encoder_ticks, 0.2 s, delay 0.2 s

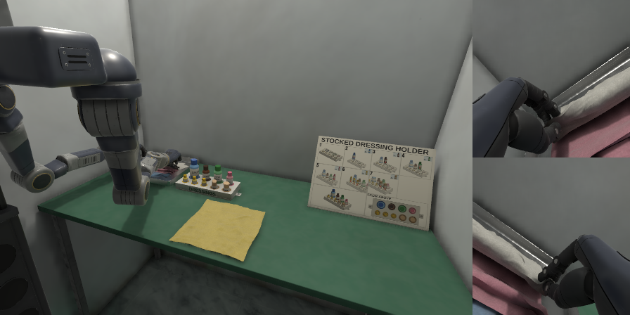R joints -35 33 11 49 -73 -22 73, 679 45 46, 58 7 -81, 81 5 59, 0, tips 13 41 123, 25 49 125, 6 57 123, -10 43 56, -22 42 51. L joints 28 24 -33 63 7 -11 7, 687 241 47, 59 0 -81, -81 1 -59, 0, tips 16 -41 122, 23 -56 124, 6 -55 124, -10 -43 56, -22 -42 51. Torso joints 599. Base. Camera -319 -621 541, 89 29 -36, 32 -95 3
1649,2419,2176,2602,1218,1798,2881,0,13,41,123,25,49,125,6,57,123,-10,43,56,-22,42,51,2362,2327,1673,2767,2124,1921,2123,0,16,-41,122,23,-56,124,6,-55,124,-10,-43,56,-22,-42,51,599,0,0,2048

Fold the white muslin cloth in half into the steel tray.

1639,2390,2170,2619,1191,1791,2921,0,16,50,120,22,41,122,6,57,123,-10,42,56,-22,42,51,2393,2293,1649,2784,2133,1939,2104,0,16,-46,120,23,-53,123,6,-53,123,-10,-43,56,-21,-42,51,599,0,0,2048
